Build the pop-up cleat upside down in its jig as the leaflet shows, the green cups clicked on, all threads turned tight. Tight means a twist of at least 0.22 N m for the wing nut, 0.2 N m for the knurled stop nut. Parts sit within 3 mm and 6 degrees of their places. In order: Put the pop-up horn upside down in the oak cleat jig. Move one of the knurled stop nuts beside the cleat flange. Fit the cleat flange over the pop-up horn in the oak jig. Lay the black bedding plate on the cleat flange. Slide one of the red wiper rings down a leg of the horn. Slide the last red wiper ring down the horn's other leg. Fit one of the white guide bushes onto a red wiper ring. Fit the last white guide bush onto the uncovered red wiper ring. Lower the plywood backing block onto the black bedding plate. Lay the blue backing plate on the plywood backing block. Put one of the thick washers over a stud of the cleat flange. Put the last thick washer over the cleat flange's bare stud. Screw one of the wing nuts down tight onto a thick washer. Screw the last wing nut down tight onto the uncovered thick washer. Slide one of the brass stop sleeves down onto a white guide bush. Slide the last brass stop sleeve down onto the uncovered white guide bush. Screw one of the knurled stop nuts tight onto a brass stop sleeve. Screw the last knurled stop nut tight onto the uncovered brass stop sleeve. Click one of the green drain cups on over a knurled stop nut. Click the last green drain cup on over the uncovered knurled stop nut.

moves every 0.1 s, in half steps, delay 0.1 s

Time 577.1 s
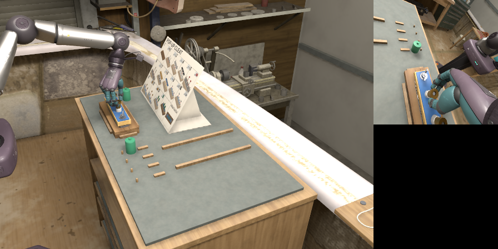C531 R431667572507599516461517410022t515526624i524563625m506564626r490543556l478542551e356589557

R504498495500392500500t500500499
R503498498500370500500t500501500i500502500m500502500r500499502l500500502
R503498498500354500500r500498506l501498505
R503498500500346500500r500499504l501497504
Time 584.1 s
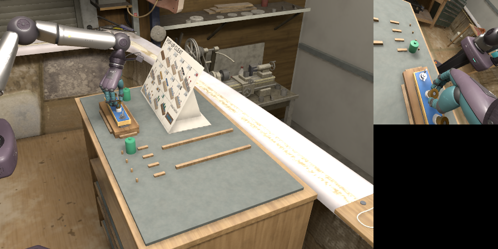C531 R431667572508599515456517412020t516528625i524563625m506563626r490543556l478542551e358590557

R499498498500470500500t500496500i500504500m500504500
R500498497500446500500m500504500
R502498496500422500500i500503500
R504498495500392500500t499500500m500502500r500498504l500498504e448462486
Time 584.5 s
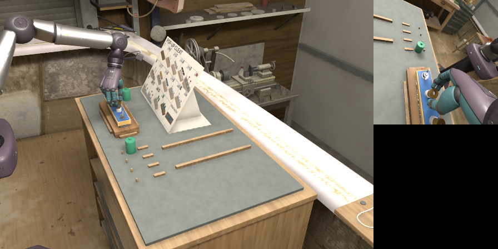C531 R431667572504599516473517405028t516524625i524567626m506567626r490543556l478542551e356589557

R503498498500370500500t499501500r500499504l500499503
R504498499500356500500i500501500r500498507l501498505
R503498500500348500500l500500503
R503498500500346500500r500500503l500500503
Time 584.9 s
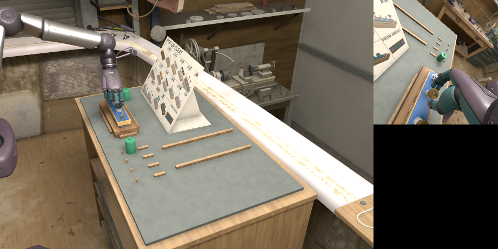C531 R431667572492598516539518410029t516524625i524568626m506569626r490541562l479540556e347582554

R501498502502344499500r500500502l500500502
R500498503502344499500r500500502
R500498503502346499500
R498498504500350497500r500500501l501500501
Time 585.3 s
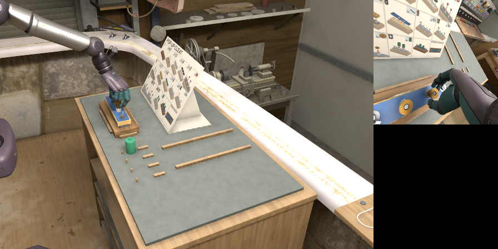C531 R431668572482598505593519469029t516525625i524568626m506569626r490541565l478540558e345569541

R498498504502354496500
R497496502503360498500
R498494501503366498500l500499501
R500492500503368498500
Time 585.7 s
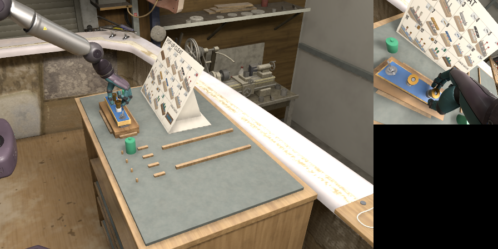C531 R431668572483598491588519544029t516525625i524568626m506569626r490541566l479540559e356561524

R498492501504366499500
R497494500503360500500
R497494500504354502500
R496494498504350502500e605550447
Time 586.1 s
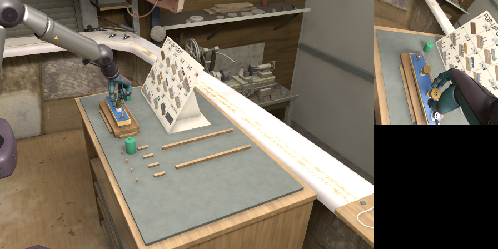C531 R431668572494598482535519592029t516525625i524568626m506569626r490540566l479539560e371561508

R496494498504348502500
R495494496504346502500
R496496495502346503500
R497498492502352503500
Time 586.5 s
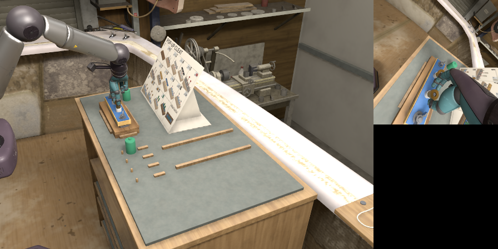C531 R431667573509598484457519588029t516524625i524568626m506569626r490540566l479539560e387569501

R498498494500374503500
R498500494500402503500
R498498494500440503500
hold
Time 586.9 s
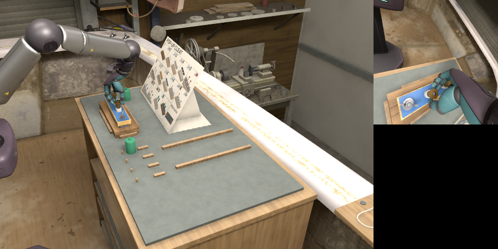C531 R431667572516598492413518547029t516524625i524568626m506569626r490540566l479539560e396579504

R499498496
hold
hold
Rt500504500i500497500m500497500
Rt500506500i500494500m500494500
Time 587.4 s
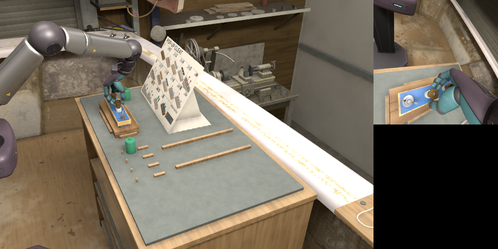C531 R431667572516599494408517535029t515524625i524568626m506569626r490540566l479539560e398581505

R499498498500502500500t499506500
R497498500500504500500t499500500i500494500m500494500
R497498500502512499500t500504499i500499499m500498499
R499500498502524499500t501515496i499495498m500494497r500500499l500501499
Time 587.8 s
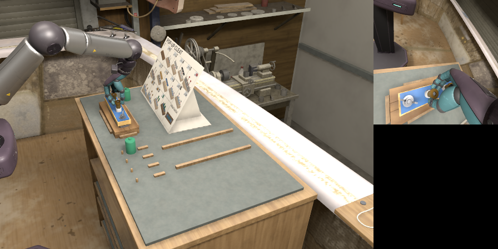C531 R431667572516599494408517535022t515527625i524564626m506564626r490540566l479539560e398580505

R500498500500546500500t502526491i498491496m500491495r500500497l501500497
R500498500500568500500t503532488i498487496m499487494l501500497
R500498503500596500500i498487496r500500497l501500497
R500498503499618498500t503529489m499486494r500500497l501500497
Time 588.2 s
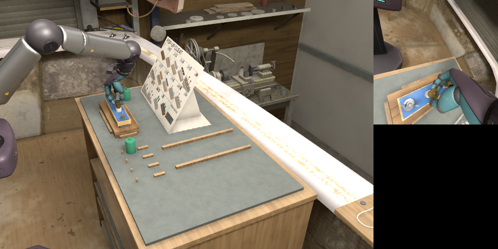C531 R431667572514599491417517553018t515529624i524562625m506563625r490540563l479539557e396578503

R501498502499632498500r500500497
R503498500500638500500m500487494r500500497l500500498
R504498499502642499500
R504498499502642499500t503530488r500501497l500501498
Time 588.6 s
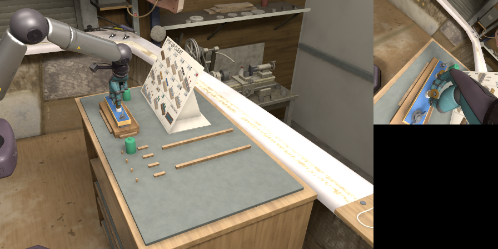C531 R431667572506598483467518593018t515529625i524561625m506562625r490540560l479539554e387569500

R503498498500640497500
R502498496500636497500
R502498496500628497500t504529489r499501499l500501499
R502498496502620499500
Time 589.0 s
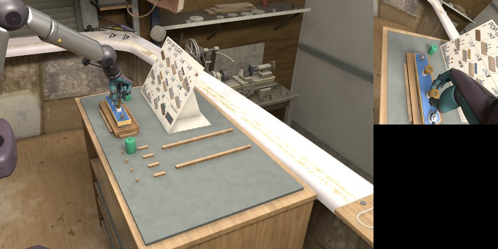C531 R431668572493598484540518590017t514529624i524561625m506563625r491541557l479540552e373561506

R502498496500610500500
R502498496499602498500t505529489r500501499l500501499e412508593
R499498496499594498500
R499496496499588498500
